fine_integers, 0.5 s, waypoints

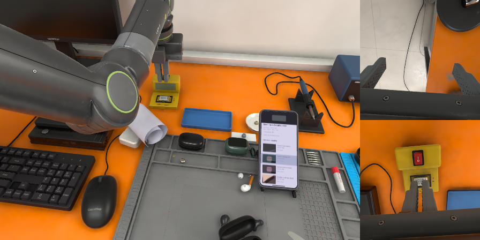R 596 -411 83, 12 1 -99, 7 -100 0, 6. L 606 428 214, 0 0 -100, 0 -100 0, 110. Camera 6 -558 475, 73 13 -67, 16 -99 -2
59620,-41067,8273,-31319,-1097,-1932,607,60639,42835,21358,-31403,13,32,11000

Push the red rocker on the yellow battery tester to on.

64612,-40688,8273,-30824,-1059,-5368,0,60664,42788,21357,-31402,8,21,11000
